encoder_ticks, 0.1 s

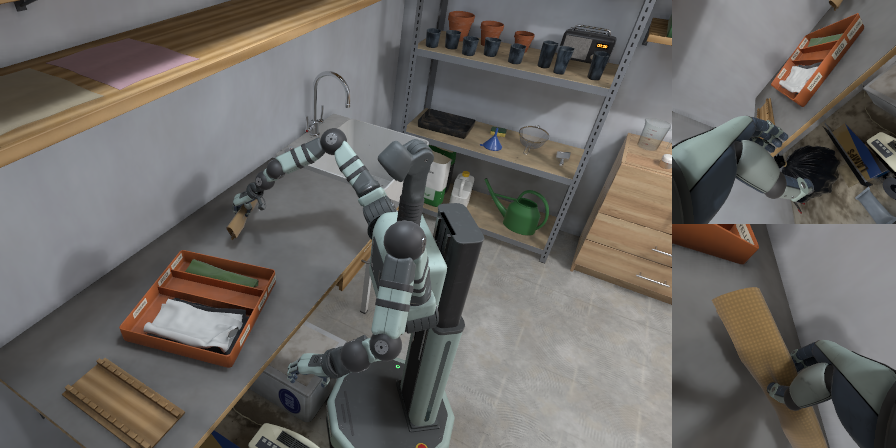R joints 149 45 3 94 30 -1 -44, 540 -480 930, -3 -17 -98, 98 -20 0, 12, tips 13 29 103, 17 54 105, 3 53 105, -11 50 102. L joints 168 3 -59 133 -57 -20 -57, 366 326 1018, 9 -5 -99, -88 47 -10, 60, tips 12 -3 104, 18 -75 105, 3 -76 105, -11 -76 102. Torso joints 665. Base. Camera 432 993 2039, -13 -77 -62, -99 15 3
3740,2563,2087,3115,2389,2032,1542,12,13,29,103,17,54,105,3,53,105,-11,50,102,3956,2083,1380,3566,1402,1818,1403,60,12,-3,104,18,-75,105,3,-76,105,-11,-76,102,665,0,0,2048

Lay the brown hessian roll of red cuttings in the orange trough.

3740,2563,2087,3115,2389,2032,1542,0,13,33,102,17,53,104,3,52,104,-11,50,102,3956,2083,1380,3566,1402,1818,1403,60,12,-3,104,18,-76,105,3,-76,105,-11,-76,102,665,0,0,2053
